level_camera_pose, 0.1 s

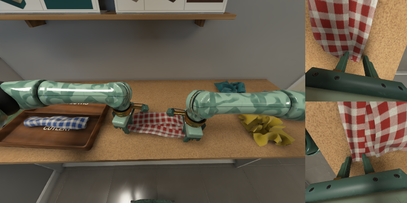R 145 430 208, -1 100 0, 8 0 100, 32. L -113 430 250, 0 100 0, -20 0 -98, 41. Base. Head 0 46. Camera 1267, 0 72 70, 100 0 0
R536608302499600500508500600032 L472607313500600500480500402041 B500500500 E500500

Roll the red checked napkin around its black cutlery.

L472608313
